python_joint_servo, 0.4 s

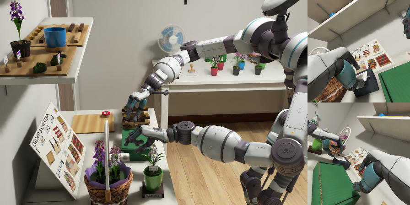R joints 75 58 -75 104 34 -14 38, 778 -162 146, 43 33 -84, 67 50 54, 27, tips 21 26 153, 22 91 155, 9 55 93. L joints 61 39 -65 101 -26 -45 90, 832 79 116, 69 -18 -70, -71 4 -70, 23, tips 21 -28 153, 22 -88 155, 8 -54 93. Torso joints 510. Base. Camera 1151 1483 936, -26 -88 -39, -96 28 1
right.servo_j([1.312, 1.005, -1.305, 1.816, 0.593, -0.247, 0.662])
right.gripper.move(0.027)
right.move_thumb(0.021, 0.026, 0.153)
right.move_index(0.022, 0.091, 0.155)
right.move_middle(0.009, 0.055, 0.093)
left.servo_j([1.063, 0.680, -1.134, 1.769, -0.461, -0.789, 1.569])
left.gripper.move(0.023)
left.move_thumb(0.021, -0.028, 0.153)
left.move_index(0.022, -0.088, 0.155)
left.move_middle(0.008, -0.054, 0.093)
torso.move(0.510)
base.move(0.000, 0.000, 0.000)

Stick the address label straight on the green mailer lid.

right.servo_j([1.313, 1.005, -1.306, 1.815, 0.594, -0.246, 0.661])
right.gripper.move(0.026)
right.move_index(0.021, 0.090, 0.155)
left.servo_j([0.968, 0.681, -1.084, 1.740, -0.738, -0.764, 1.707])
left.move_index(0.022, -0.089, 0.155)
